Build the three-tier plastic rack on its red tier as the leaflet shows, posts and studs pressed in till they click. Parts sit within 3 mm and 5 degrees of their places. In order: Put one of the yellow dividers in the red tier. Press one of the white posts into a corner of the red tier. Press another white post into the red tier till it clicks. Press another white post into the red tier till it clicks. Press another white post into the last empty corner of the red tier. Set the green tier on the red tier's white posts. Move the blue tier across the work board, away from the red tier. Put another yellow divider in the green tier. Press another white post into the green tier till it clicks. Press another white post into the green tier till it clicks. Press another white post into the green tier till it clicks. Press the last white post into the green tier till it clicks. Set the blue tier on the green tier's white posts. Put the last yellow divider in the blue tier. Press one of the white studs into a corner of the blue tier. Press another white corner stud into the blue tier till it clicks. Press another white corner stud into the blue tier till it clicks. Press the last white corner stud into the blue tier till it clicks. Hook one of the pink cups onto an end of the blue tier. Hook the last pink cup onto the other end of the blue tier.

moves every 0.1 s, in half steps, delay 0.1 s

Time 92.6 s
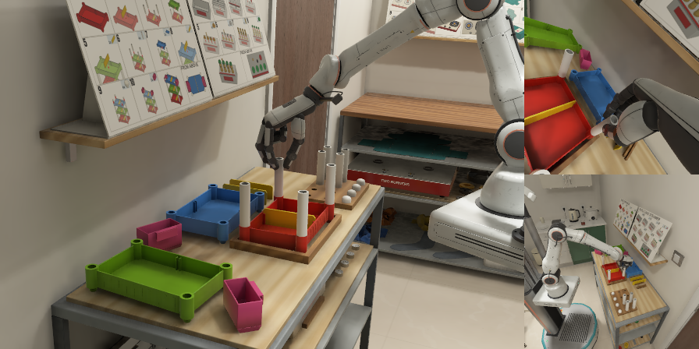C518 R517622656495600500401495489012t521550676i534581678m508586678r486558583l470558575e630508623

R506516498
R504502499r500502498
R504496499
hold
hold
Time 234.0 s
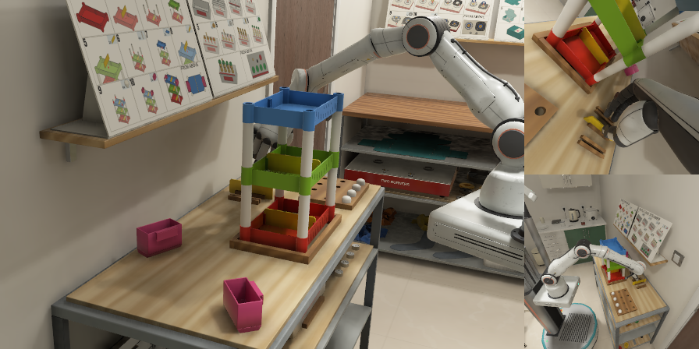C518 R508640688470594516460503409017t521547676i534585678m509586678r486557594l470556585e609533650

R502510499
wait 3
R502498499
hold
hold
R500508500
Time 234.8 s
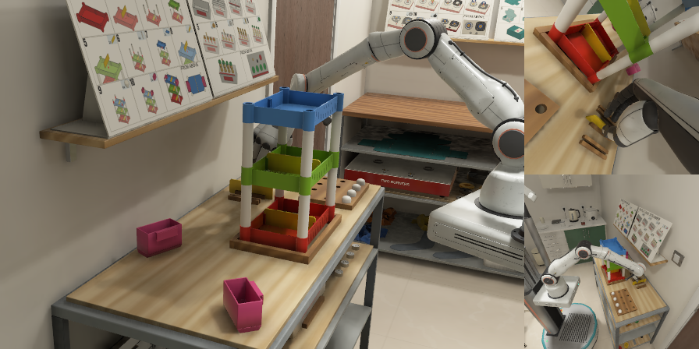C518 R507643688470594516460503409017t521547676i534585678m509586678r486557594l470556585e608535651

R499520498
R499534498
R499536498
R502530499
R502518499
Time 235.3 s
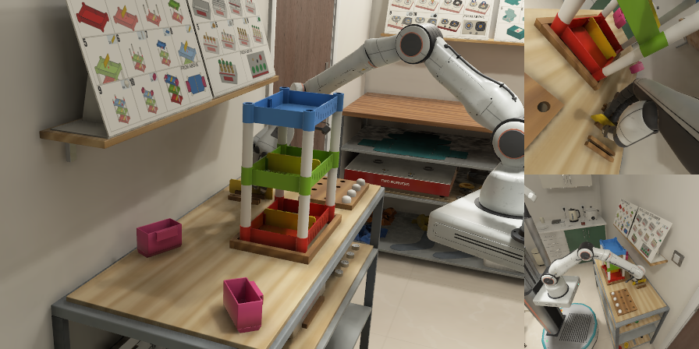C518 R507650688470594516460503409017t521547676i534585678m509586678r486557594l470556585e606538652

R502508499
hold
hold
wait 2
Rt500504500i500496500m500495500
hold
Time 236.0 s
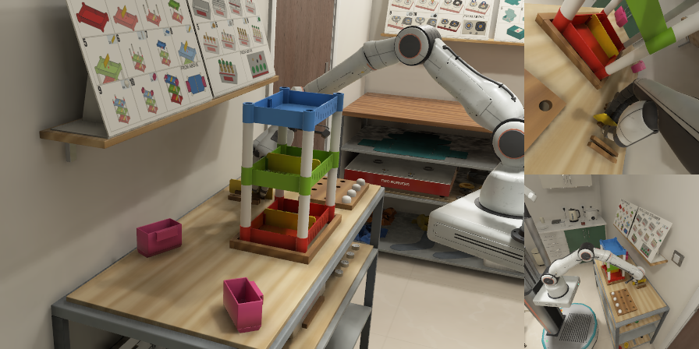C518 R506652688470594516460503409017t521547676i534585678m509586678r486557594l470556585e605539653

Rt500504500i500496500m500495500
Rt500504500i500496500m500495500
Ri500496500m500495500
Rt500503500i500495500m500495500
Rt500503500i500495500m500495500
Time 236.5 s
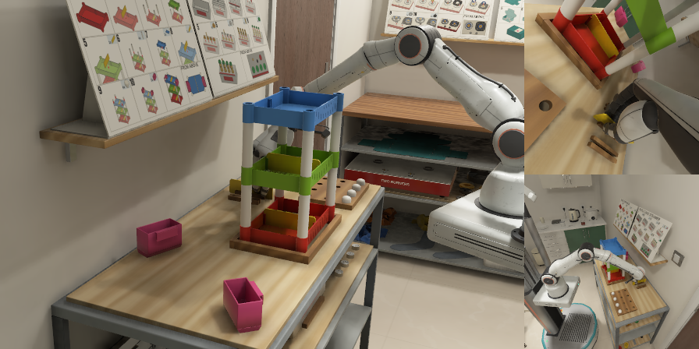C518 R506652688470594516460503409003t521553676i534578678m509577678r486557594l470556585e605539653

Rt500499500i500495500m500500499
Rt500503499i499499499m500499499
Rt501507498i499498499m500497498r500501497l500500497
Rt501511497i499497498m500495498r500500496l501501496
Rt501509497i499496498r500500496
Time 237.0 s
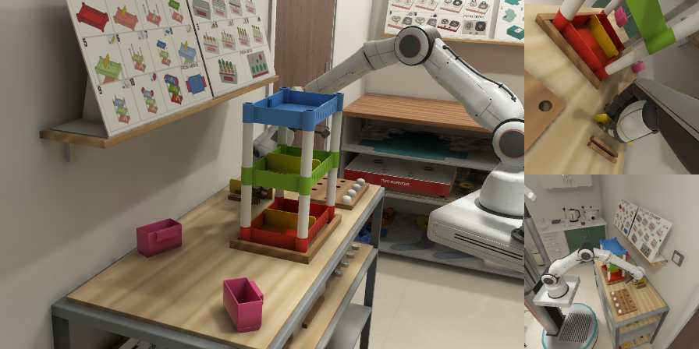C518 R506652688470594516460503408001t521554676i534577678m509576678r486558592l469556583e605539653

R503490501t501509497i499495498m499494498r500500496l501501496
R503476501r500500496
R506460500r500501496l501501497
R514446498r500501496l500501497
R527432493
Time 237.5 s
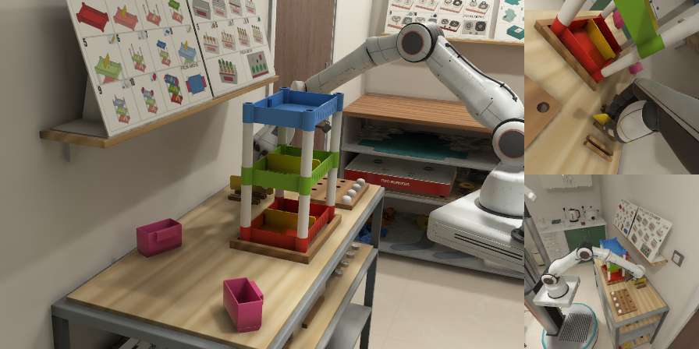C518 R507646688469594517460503409000t521555676i534576678m508575678r486558586l470557578e606537652

R541418489r499501496l500501497
R548410487498498501500
R550406486496498501500r500501497l500501497
R549408484r500502498
R549406482497500499500
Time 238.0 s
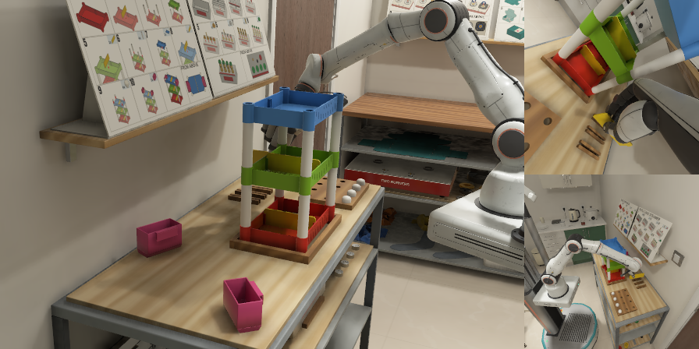C518 R518624684467593516460502408000t521555676i534576678m508575678r486559581l469559573e618522645

R547406483
R545404483
R544402480495498497500
R539402477
R535404478497500499500
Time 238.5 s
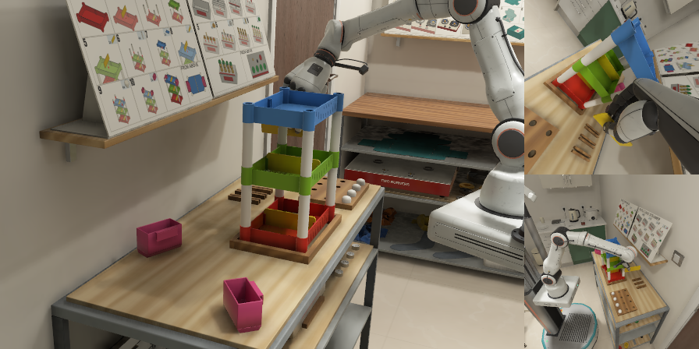C518 R530598679467593514461500408000t521555676i534576678m508575678r486560580l469559573e631511635

R532402475497500499500
R530400469
R524402465
R520402458497500499500
R518408450
